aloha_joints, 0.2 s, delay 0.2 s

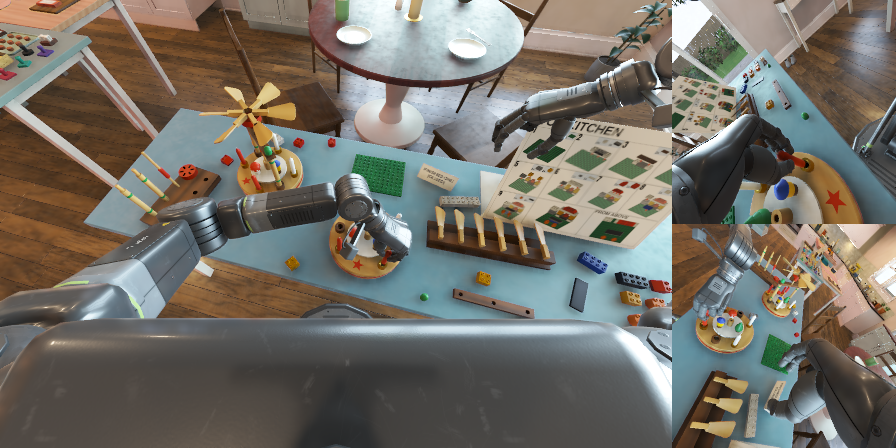R joints 41 64 -19 92 98 -90 -48, 432 -380 331, 0 0 -100, 42 91 0, 51, tips 15 14 124, 24 79 125, 6 80 125, -10 40 66, -21 39 60. L joints 50 11 -81 98 67 -61 -28, 274 -132 124, 0 -1 -100, 28 96 -1, 5, tips 15 -37 124, 24 -56 125, 6 -58 125, -10 -43 56, -22 -42 51. Torso joints 372. Base. Head 0 62. Camera 57 -3 704, 47 0 -89, 0 -100 0
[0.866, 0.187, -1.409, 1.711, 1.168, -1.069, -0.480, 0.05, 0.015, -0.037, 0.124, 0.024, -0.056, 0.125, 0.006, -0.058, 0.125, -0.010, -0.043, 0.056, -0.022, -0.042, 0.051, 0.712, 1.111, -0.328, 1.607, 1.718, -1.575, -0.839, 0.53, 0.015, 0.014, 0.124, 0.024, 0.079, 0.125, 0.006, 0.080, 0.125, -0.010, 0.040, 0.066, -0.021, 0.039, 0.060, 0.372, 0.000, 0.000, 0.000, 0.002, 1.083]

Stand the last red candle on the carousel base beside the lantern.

[0.866, 0.191, -1.408, 1.712, 1.170, -1.068, -0.483, 0.00, 0.016, -0.051, 0.120, 0.022, -0.048, 0.123, 0.005, -0.051, 0.122, -0.011, -0.043, 0.056, -0.022, -0.042, 0.051, 0.712, 1.111, -0.328, 1.606, 1.718, -1.575, -0.839, 0.53, 0.015, 0.014, 0.124, 0.024, 0.079, 0.125, 0.006, 0.080, 0.125, -0.010, 0.041, 0.065, -0.021, 0.039, 0.060, 0.372, 0.000, 0.000, 0.000, 0.002, 1.082]
